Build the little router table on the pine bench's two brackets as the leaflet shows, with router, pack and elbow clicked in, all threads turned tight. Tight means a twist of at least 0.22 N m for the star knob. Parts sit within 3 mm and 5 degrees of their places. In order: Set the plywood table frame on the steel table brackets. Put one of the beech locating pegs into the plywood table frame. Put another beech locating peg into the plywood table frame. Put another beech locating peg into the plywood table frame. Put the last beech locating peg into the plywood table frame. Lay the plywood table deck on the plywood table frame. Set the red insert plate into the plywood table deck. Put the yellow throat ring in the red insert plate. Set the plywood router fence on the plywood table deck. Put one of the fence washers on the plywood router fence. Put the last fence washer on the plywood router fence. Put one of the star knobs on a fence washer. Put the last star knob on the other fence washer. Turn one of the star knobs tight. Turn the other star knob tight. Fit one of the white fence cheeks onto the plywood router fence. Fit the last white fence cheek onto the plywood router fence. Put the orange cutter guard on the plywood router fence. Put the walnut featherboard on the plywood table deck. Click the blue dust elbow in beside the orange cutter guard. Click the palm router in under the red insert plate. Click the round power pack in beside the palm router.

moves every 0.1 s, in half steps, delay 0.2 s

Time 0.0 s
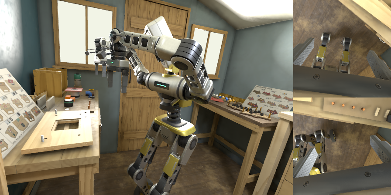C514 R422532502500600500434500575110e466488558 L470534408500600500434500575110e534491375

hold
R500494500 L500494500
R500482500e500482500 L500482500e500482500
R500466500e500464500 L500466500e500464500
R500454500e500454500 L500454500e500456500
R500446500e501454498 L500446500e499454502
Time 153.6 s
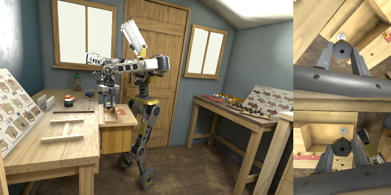C514 R429568519500600500445500583036e379505570 L451573450500600500566500575036e522502454

hold
hold
R500518500499500502500 L500518500
R500538500 L500534500
R500546500 L500536500
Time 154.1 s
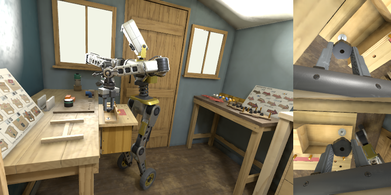C514 R429569519500600500444500583036e379506570 L452575450500600500566500575036e522504454

R498544499498500499500 L500526500e494504500
R498538499 L500520500
R500530500 L500514500
R500524500 L500516500
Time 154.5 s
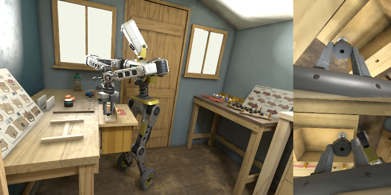C514 R428578519500600500444500583036e379511570 L452582450500600500566500575036e520506454

R500520500 L500514500
R500516500 L500508500
R500514500
R500510500
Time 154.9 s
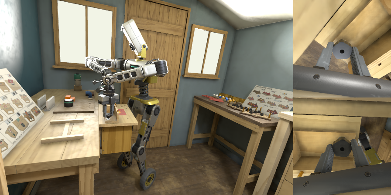C514 R428583519500600500444500583036e379514569 L452585450500600500566500575036e520507454

hold
hold
R500502500500500500506 L500500500500500500506
hold
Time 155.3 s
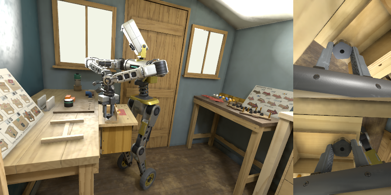C514 R428585519500600500444500583036e379515569 L452585450500600500566500575036e520507454

R500502500500510500500 L500500500500522500500
R500502500500530500500 L500500500500560500500
R500502500500542500500e501496498 L500502500500588500500
R500502500500546500500 L500500500500596500500e500500500
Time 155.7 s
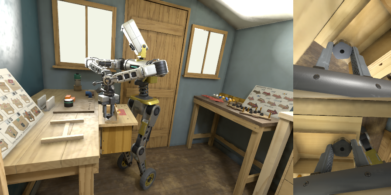C514 R428585519500600500449500586037e379515569 L452585450500600500575500566037e520508454

R500502500500548500500 L500500500500598500500
R500502500500548500500 L500500500500600500500
R500502500500548500500 L500500500500600500500e500500500
R500502500500548500500 L500502500500598500500
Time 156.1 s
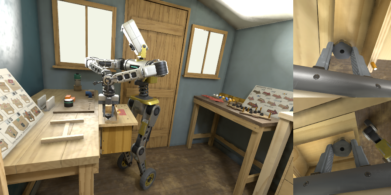C514 R428585519499600500481500598037e379515569 L452585450500600500600500501037e521508454

R500502500500548500500 L500500500500598500500
R500502500500546500500 L500500500500598500500
R500502500500546500500 L500500500500598500500e500500500
R501502498500548500500 L500500500500598500500
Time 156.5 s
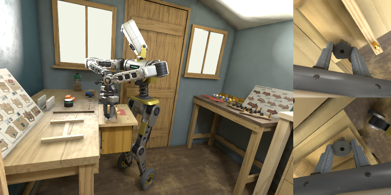C514 R428585519499600500516500599037e379516569 L452585450500600500575500434037e521509454

R501502498501538498500 L500500500501578498500
R501502498500518500500 L500500500501538498500
L500500500500510500500
hold
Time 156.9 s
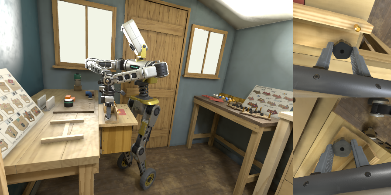C514 R428585519499600500544500590037e379517569 L452585450500600500523500403037e521510454

hold
hold
hold
L498502499
hold
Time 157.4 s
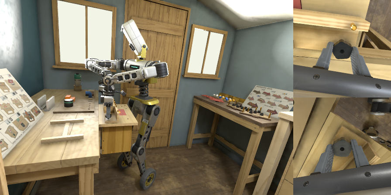C514 R428585519499600500544500590037e379517569 L452585450500600500522500402037e521510454

hold
R501502498501500498511 L498502499500500500511
hold
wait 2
R500498500500474500500 L500498500500474500500
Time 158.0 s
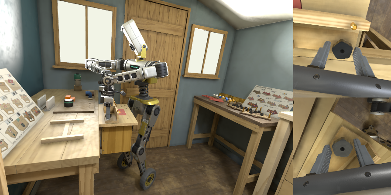C514 R428585519500600500544500590048e379517570 L451585450500600500522500402048e521510454

R500500500500428500500e501488498 L500500500500428500500e496496501
R500500500499396502500 L500500500500394500500
R500500500500386500500 L500500500500384500500e496494501
R500500500500384500500 L502500501500384500500
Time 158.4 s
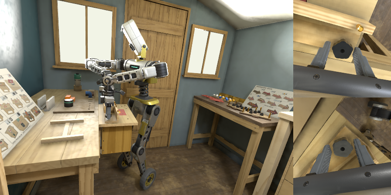C514 R428585519499600500500500600048e379515569 L451585450500600500563500422048e520509454

R500500500500382500500e501490498 L500500500500384500500
R500500500500382500500 L500500500500382500500
R500500500500382500500 L500500500500382500500e496494501
R500500500500384500500 L500500500500384500500
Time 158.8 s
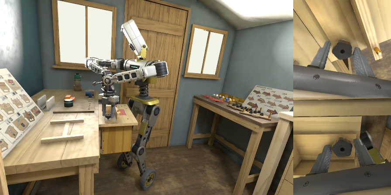C514 R429585519500600500431500573048e379514569 L451585450500600500599500486048e520508454

R500500500500384500500e500490500 L500500500500384500500e496496501
R500500500500384500500 L500500500500382500500
R500500500500382500500 L500500500500382500500e497490501
R500500500500382500500 L500500500500384500500
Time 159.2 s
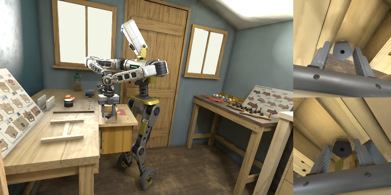C514 R428585519500600500400500495048e379512569 L451585450500600500574500567048e520508454

R500500500500384500500e501490498 L500500500500384500500
R500500500500384500500 L500500500500384500500
R500500500500382500500 L500500500500382500500
R500502500500382500500 L500502500500382500500e497498501
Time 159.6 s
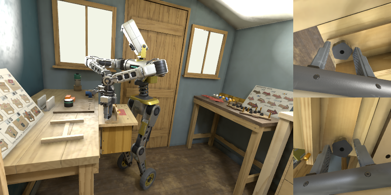C514 R429585519500600500440500420048e380511568 L451585450500600500497500600048e519506454

R500500500500384500500e500494500 L501500498500384500500
R500498500500384500500 L500498500500384500500
R500498500500382500500e501490498 L500498500500382500500e497490501
R500500500498382499500 L500500500500382500500
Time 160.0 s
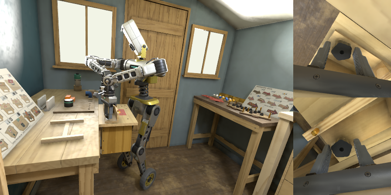C514 R428585519500600501522500402048e380510568 L451585450500600500422500562048e519506454

R500500500498384499500 L500500500500384500500
R500502500500384500500e501494498 L500502500500384500500e497494501
R500500500500382500500 L500500500500382500500
R500500500500382500500 L500500500500382500500e495488502
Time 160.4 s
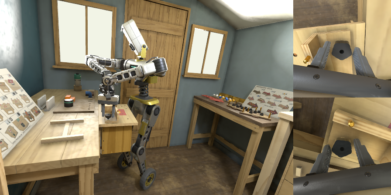C514 R429585519500600500589500454048e380509568 L451585450500600500402500480048e518504455

R500500500500384500500 L500500500500384500500
R500500500500410500500 L500500500500410500500
R500500500500456500500 L500500500500456500500
R500500500500488500486 L500500500500488500486
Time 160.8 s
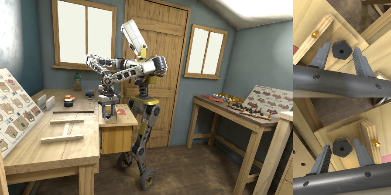C514 R429585519500600501593500536048e380509567 L451585450500600500450500413048e518502455

hold
hold
hold
R500500500500526500500e500494500 L500500500500526500496
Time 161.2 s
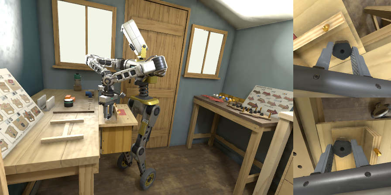C514 R429585519500600501588500547037e380509567 L452585450500600500460500408037e518502455

R500500500500572500496 L500500500499572502500
R500500500500606500500 L500500500499606502500e503504499
R500500500500616500500 L500500500500616500500
R500500500500616500500 L498500499500616500500
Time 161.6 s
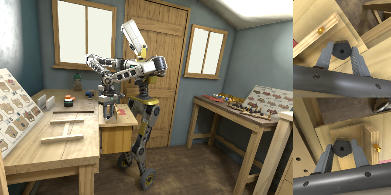C514 R429585519500600501599500514037e380509568 L452585450500600500432500427037e518503455

R500500500500616500500e499500502 L498500499500616500500e503506499
R500500500500618500500 L498500499500618500500
R500500500500618500500 L498500499500618500500e504504499
R500500500500618500500 L498500499502618501500
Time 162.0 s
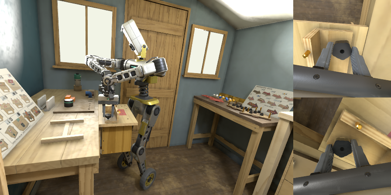C514 R429585519500600500567500426037e380510568 L452585450500600500401500516037e519505454

R500500500500616500500e500502500 L498500499502618501500e504504499
R500500500500616500500 L498500499500616500500
R500500500500618500500 L498500499500616500500
R500500500501618498500e500504500 L498500499502618501500e500502500
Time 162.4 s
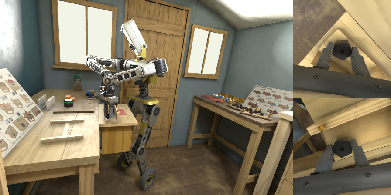C514 R429585519500600500497500400037e380511568 L452585450500600500440500580037e519506454

R500500500501616498500 L498500499502618501500
R500500500501616498500 L498500499502618501500
R500500500501618498500e500504500 L498500499502616501500e500502500
R500500500501618498500 L497500501502616501500
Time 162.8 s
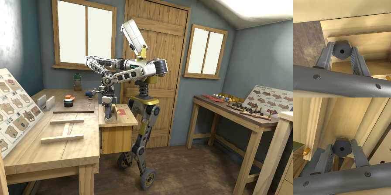C514 R429585519500600499422500437037e379512569 L452585450500600500522500598037e520507454

R500500500501618498500 L497500501500618500500
R501500498501618498500 L497500501500618500500
R501500498501618498500e499504502 L497500501503618499500e500504500
R498500499501618498500 L497500501501618498500
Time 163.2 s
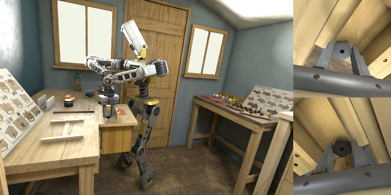C514 R429585519499600500402499520037e379514569 L452585450500600499589500546037e520508454

R498500499501616498500 L499500502500616500500e500500500
R498500499498616499500 L499500502500616500500
R498500499498618499500e499504502 L499500502501618498500
R498500499500618500500 L500500500501618498500e500504500
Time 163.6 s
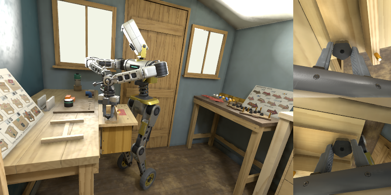C514 R429585519499600500451500587037e379515569 L452585450499600500593500462037e521509454

R498500499500618500500 L500500500500618500500
R498500499500592500500 L500500500500592500500e500500500
R498500499500544500500 L500500500500544500500
R498500499500512500500 L500500500500512500500
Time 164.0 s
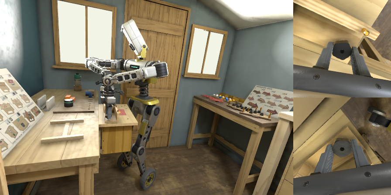C514 R429585519500600500534500594037e379516569 L451585450500600500532500405037e521510454

hold
hold
R498500499500498500511 L500500500500500500511
hold
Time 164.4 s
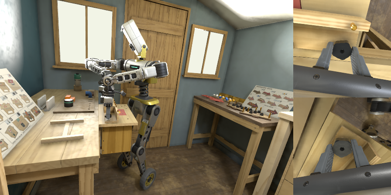C514 R429585519500600500545500589037e379516569 L451585450500600500522500402037e521510454

hold
R502500501500500500500
R502500501500474500500 L500500500500474500500
R502500501500428500500 L500500500500428500500
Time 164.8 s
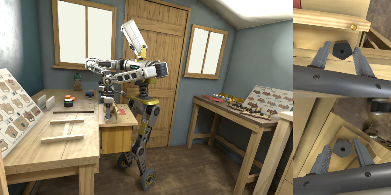C514 R428585519500600500544500590048e379516569 L451585450500600500522500402048e521510454

R500500500500394500500 L500500500500394500500e496492501
R500500500500384500500 L500500500501384498500
R500500500500384500500e501490498 L498498499500384500500
R500500500500384500500 L500500500500382500500
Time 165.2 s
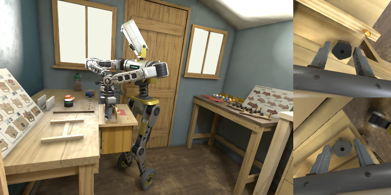C514 R428585519499600500489500599048e379516569 L452585450500600500571500429048e520509454

R500500500500382500500 L500500500500382500500
R500500500500382500500e500488500 L500502500500384500500e496496501
R500500500500384500500 L500500500500384500500
R500500500500384500500 L500498500500382500500
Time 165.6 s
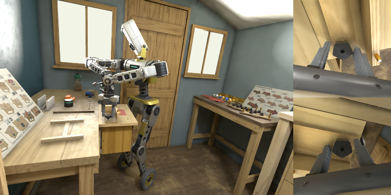C514 R429585519500600500417500556048e379514569 L451585450500600500600500508048e520508454

R500500500500382500500 L502500501500382500500e496494501
R500500500500382500500 L500500500500384500500
R500500500500384500500e501486498 L500498500500384500500
R500500500500384500500 L500500500500382500500
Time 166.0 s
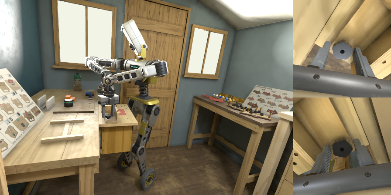C514 R428585519500600500404500473048e379513569 L452585450500600500558500582048e520507454

R500500500500382500500 L500502500500382500500e497494501
R500500500500382500500 L500502500500384500500
R500498500500384500500e501490498 L500498500500384500500
R500498500500384500500 L500498500500382500500
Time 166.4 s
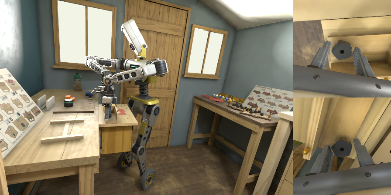C514 R429586519501600500459500409048e380511568 L451586450500600500475500597048e519506454

R500500500500382500500 L500500500500382500500
R500502500498382499500 L500502500500384500500e499492502
R500500500498384499500 L500500500500384500500
R500500500500384500500e504490495 L499498502500384500500
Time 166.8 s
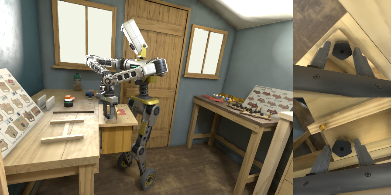C514 R429585519500600501543500410048e380510568 L451585450500600500410500543048e519505454

R500500500500384500500 L500498500500382500500e497492501
R500500500500382500500 L500500500500382500500
R500500500500382500500 L500500500499384502500e497490501
R500500500498384499500 L500502500500384500500
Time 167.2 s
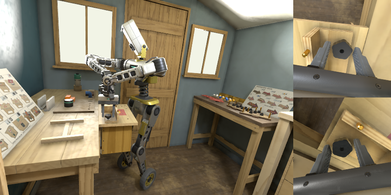C514 R429585519500600501597500474048e380508567 L452585450500600500409500459048e518503455

R500498500498410499500 L500500500500408500500
R500500500500454500500 L500500500500454500500
R500500500500488500486 L500500500500488500486
hold
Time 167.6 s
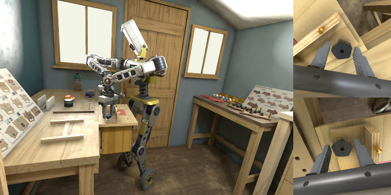C514 R429585519500600500589500545048e380509568 L451585450500600500459500409048e518503455

L500500500
hold
R500500500500526500500 L500500500500526500500
R500500500500572500496e501498498 L500500500500572500496e502500501
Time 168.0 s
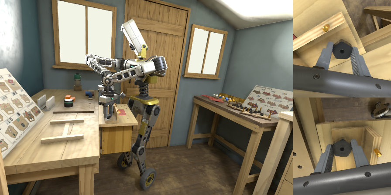C514 R429585519500600500589500547037e380509568 L451585450500600500461500408037e518503455

R500500500500604500500 L500500500500606500500
R500500500500616500500 L500500500500616500500
R500500500500618500500e500502500 L500500500500618500500e503506499
R500500500500618500500 L500500500500618500500
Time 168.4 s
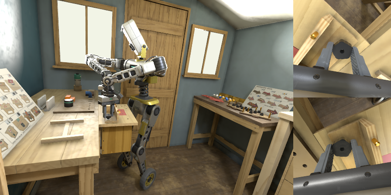C514 R429585519500600500600500492037e380509568 L452585450500600500418500443037e518504455

R500500500502616501500 L498500499500618500500e504504499
R500500500502616501500 L498500499502616501500
R500500500500618500500 L498500499502616501500e504504499
R500500500501618498500 L498500499500618500500
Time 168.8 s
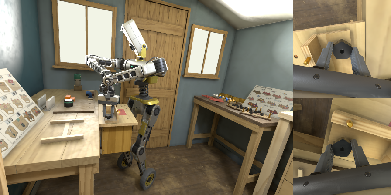C514 R429585519500600500559500419037e380510568 L452585450500600500404500527037e519505454

R500500500501618498500e499500502 L498500499500618500500
R500500500500618500500 L498500499500616500500e498506499
R500500500501616498500 L498500499500616500500
R500500500501616498500 L498500499500618500500e498504499
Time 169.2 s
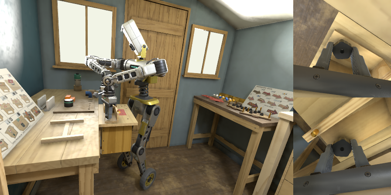C514 R429585519500600500475500403037e380510568 L452586450500600500458500591037e519506454

R500500500501618498500 L498500499500618500500
R500500500501618498500 L498500499500618500500e500502500
R500500500501616498500 L497500501500616500500
R500500500501616498500e497506501 L497500501500616500500
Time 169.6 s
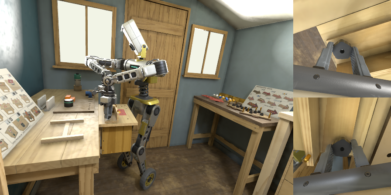C514 R429585519500600499410499456037e379512569 L452586450500600500542500591037e520507454

R500500500501618498500 L497500501500618500500
R500500500501618498500 L499500502500618500500e500500500
R500500500501618498500 L499500502500618500500
R500500500501618498500e500502500 L499500502501618498500
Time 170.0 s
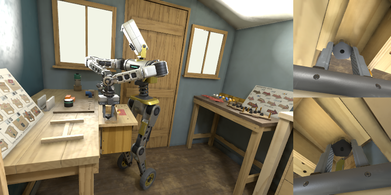C514 R429586519499600500409499540037e379514569 L452586450500600500597500526037e520508454

R498500499498618499500 L499500502501618498500
R498500499498616499500 L499500502500616500500e500500500
R500500500500616500500 L500500500500616500500
R500500500500618500500 L500500500501618498500
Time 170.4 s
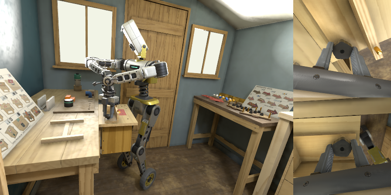C514 R429586519499600500472500596037e379515569 L452586450500600500582500443037e521509454

R498500499498592499500 L500500500500592500500
R498500499500544500500 L500500500500544500500
R498500499500512500500 L500500500500512500500
hold
